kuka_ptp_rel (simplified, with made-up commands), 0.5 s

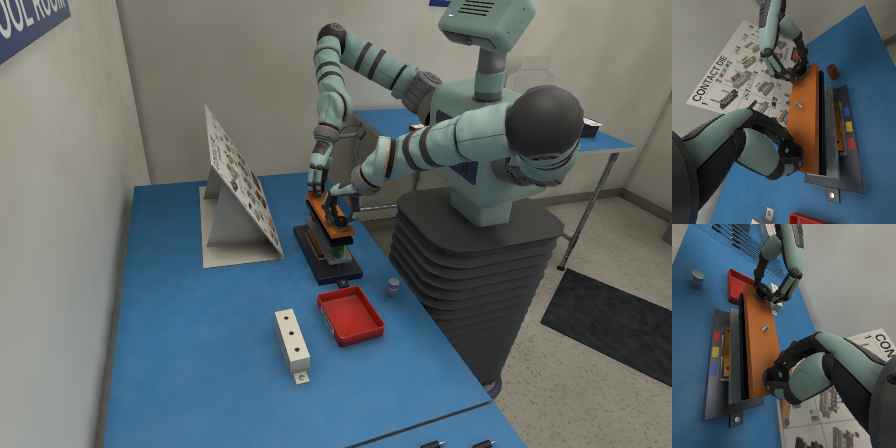R joints 115 67 -104 130 79 -44 65, 436 -77 151, -1 -1 -100, 68 73 -1, 21, tips 13 23 104, 20 56 105, 6 58 105. L joints 124 66 -115 129 78 -35 61, 434 84 151, -1 1 -100, -64 77 2, 22, tips 14 -23 104, 20 -57 105, 5 -58 105. Torso joints 204. Base. Camera 732 786 619, -32 -78 -53, -94 33 7

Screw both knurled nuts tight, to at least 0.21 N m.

R: PTP_REL {A1 7.95, A2 -14.54, A3 -1.86, A4 1.69, A5 10.31, A6 -38.65, A7 71.16}
R: GRIP(6.6)
R: SET_thumb({thumb_x -0.6, thumb_y -7.2, thumb_z 3.0})
R: SET_index({index_x 0.6, index_y 3.2, index_z 1.1})
R: SET_middle({middle_x -0.5, middle_y 3.6, middle_z 0.5})
L: PTP_REL {A1 -21.56, A2 -0.94, A3 25.19, A4 -17.81, A5 61.98, A6 -23.23, A7 -90.45}
L: GRIP(7.4)
L: SET_thumb({thumb_x -0.7, thumb_y 0.6, thumb_z 0.2})
L: SET_middle({middle_x -0.2, middle_y 0.3, middle_z 0.0})
SET_torso({t1 -2.1})
